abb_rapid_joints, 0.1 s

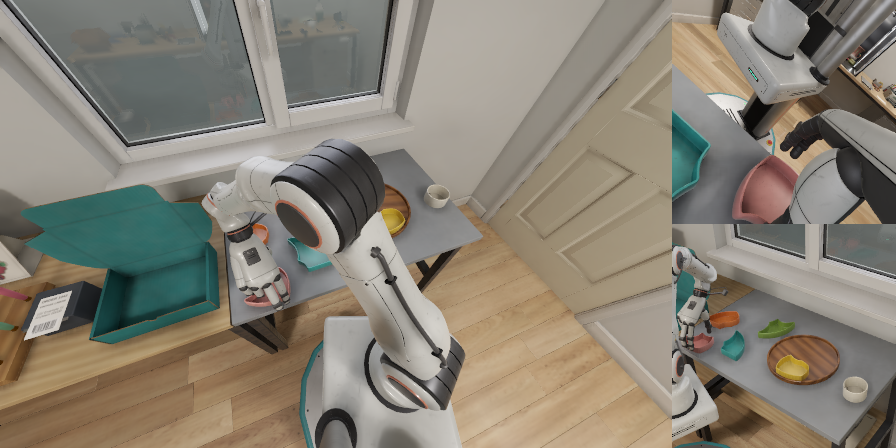R joints -52 29 101 -18 102 166, 290 348 52, 0 0 -100, -88 -48 0, 115, tips 22 -2 177, 34 135 178, 9 134 178, -14 58 93, -31 55 84. Torso joints 449. Base. Camera 15 158 727, 60 -1 -80, -1 -100 0
MoveAbsJ [-51.8,29.1,101.2,-17.8,101.9,165.5], vmax, fine, tool0;
g_MoveTo 115.1;
Set_thumb [21.8,-2.1,176.9];
Set_index [33.6,134.6,178.3];
Set_middle [9.3,134.1,178.1];
Set_ring [-14.0,57.5,93.4];
Set_little [-30.6,55.4,84.3];
Set_torso [449.2];
Set_base [0.0,0.0,0.0];

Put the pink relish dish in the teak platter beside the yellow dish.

MoveAbsJ [-51.7,30.4,101.3,-16.8,99.8,165.9], vmax, fine, tool0;
g_MoveTo 108.2;
Set_thumb [21.8,1.5,176.9];
Set_index [33.6,130.7,178.3];
Set_middle [9.3,129.3,178.1];
Set_ring [-14.1,57.7,93.5];
Set_little [-29.8,55.7,83.7];
